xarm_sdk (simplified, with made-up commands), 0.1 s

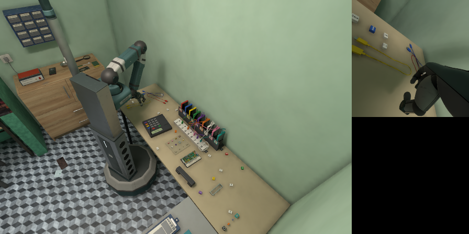R 336 -1 72, 4 -29 -96, 92 39 -8, 16, tips 18 25 107, 17 69 108, 6 44 74. Base. Camera -597 -919 1249, 59 35 -73, 53 -85 1
arm.set_servo_cartesian([335.7, -1.0, 72.2, -175.1, 16.4, 114.6])
arm.set_gripper_position(141)
arm.move_thumb(17.7, 25.4, 106.5)
arm.move_index(17.5, 68.6, 107.8)
arm.move_middle(6.3, 44.0, 74.0)
base.move(0.0, 0.0, 0.0)

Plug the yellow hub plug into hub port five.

arm.set_servo_cartesian([321.1, 50.6, 57.7, -177.5, 13.7, 120.0])
arm.set_gripper_position(139)
arm.move_thumb(17.7, 25.2, 106.5)
arm.move_middle(6.2, 44.1, 74.5)
